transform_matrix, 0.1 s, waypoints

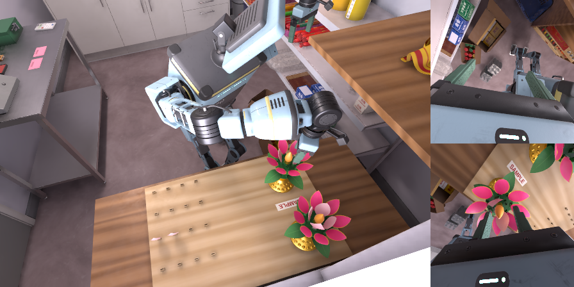R 566 -76 242, -8 -6 -100, 54 -84 1, 46. L 213 363 341, 0 0 -100, 0 -100 0, 110. Base. Camera 737 -523 890, -49 34 -81, 65 76 -7
right matrix: 0.836 0.543 -0.076 0.566 0.540 -0.840 -0.060 -0.076 -0.096 0.009 -0.995 0.242; gripper: 0.046
left matrix: 1.000 0.000 0.000 0.213 0.000 -1.000 -0.001 0.363 0.000 0.001 -1.000 0.341; gripper: 0.110
base: 0.000 0.000 0.000

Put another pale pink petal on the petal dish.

right matrix: 0.920 0.379 -0.101 0.548 0.376 -0.925 -0.051 -0.162 -0.113 0.009 -0.994 0.261
left matrix: 1.000 0.000 -0.001 0.213 0.000 -1.000 0.000 0.362 -0.001 0.000 -1.000 0.341
base: 0.000 0.001 0.000
